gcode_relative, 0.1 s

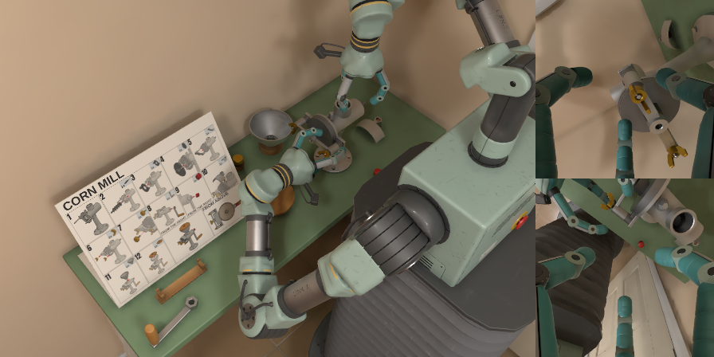R 370 -59 339, 0 0 -100, 13 -99 0, 68, tips 0 -42 146, 37 21 146, -36 21 147. L 391 -11 174, 1 -99 -16, -1 16 -99, 72, tips 0 44 146, 39 -22 147, -39 -22 146. Base. Camera -194 713 1227, 46 -41 -79, -66 -75 0

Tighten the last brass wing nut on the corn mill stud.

T1 G91 G1 X0.0 Y0.0 Z0.0 A0.0 B0.0 C0.0 S68.1
T2 G91 G1 X0.0 Y1.2 Z1.3 A0.7 B0.1 C-0.3 S72.8
